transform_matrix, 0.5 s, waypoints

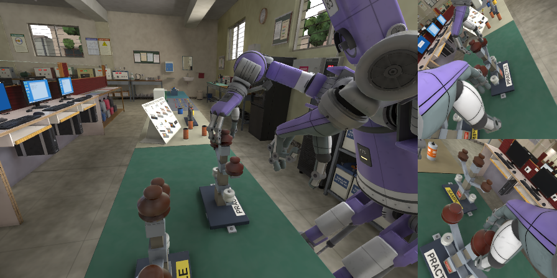R 504 8 260, 1 0 -100, 74 67 0, 57, tips 14 11 125, 24 82 126, 6 83 125, -10 40 66. L 383 243 272, 0 0 -100, -50 86 0, 60, tips 15 -9 125, 24 -84 125, 7 -84 125, -10 -40 66. Base. Camera 557 574 456, -1 -94 -34, -100 0 2
right matrix: -0.671 0.742 0.005 0.504 0.742 0.671 0.000 0.008 -0.003 0.004 -1.000 0.260; gripper: 0.057; thumb: 0.014 0.011 0.125; index: 0.024 0.082 0.126; middle: 0.006 0.083 0.125; ring: -0.010 0.040 0.066
left matrix: -0.864 -0.504 -0.001 0.383 -0.504 0.864 -0.001 0.243 0.002 -0.001 -1.000 0.272; gripper: 0.060; thumb: 0.015 -0.009 0.125; index: 0.024 -0.084 0.125; middle: 0.007 -0.084 0.125; ring: -0.010 -0.040 0.066
base: 0.000 0.000 0.000

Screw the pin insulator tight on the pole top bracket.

right matrix: -0.996 -0.087 0.002 0.505 -0.087 0.996 0.006 0.009 -0.002 0.006 -1.000 0.260; ring: -0.010 0.040 0.065
left matrix: -0.864 -0.504 -0.002 0.383 -0.504 0.864 -0.001 0.243 0.002 0.000 -1.000 0.272; thumb: 0.016 -0.009 0.125
